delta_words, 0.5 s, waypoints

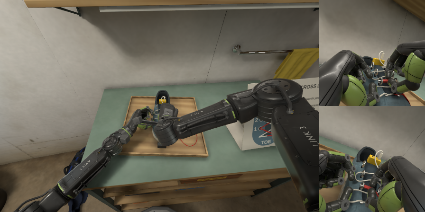R 13 483 412, -10 90 43, 24 -39 89, 0, tips 16 36 107, 19 53 109, 7 45 63, -10 43 56, -22 41 51. L -25 487 413, 87 34 35, 13 54 -83, 2, tips 17 -34 106, 18 -60 108, 6 -43 74, -10 -40 66, -21 -39 59. Base. Camera 574, 0 71 71, 100 0 0

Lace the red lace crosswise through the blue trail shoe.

R down 1 near 1 cw 2t506520488i505479481m500500500r500500501l500500500 L left 1 tipaway 0t500500501i500500500m500500501r500500501l500500500 B500500500
